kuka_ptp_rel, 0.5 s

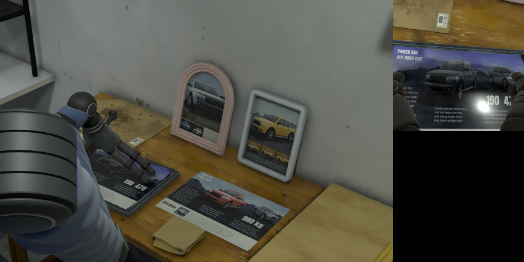R joints 35 7 -20 68 56 -85 88, 981 -327 -6, 29 -30 -91, -65 -76 4, 152, tips 0 -119 156, 15 118 161, -15 118 160. Torso joints 765. Camera -600 -374 1064, 85 -10 -52, -11 -99 1

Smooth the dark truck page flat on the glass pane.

PTP_REL {A1 -0.82, A2 2.67, A3 -1.59, A4 3.12, A5 -11.86, A6 -2.92, A7 12.72}
SET_thumb({thumb_x 0.0, thumb_y 1.0, thumb_z -0.7})
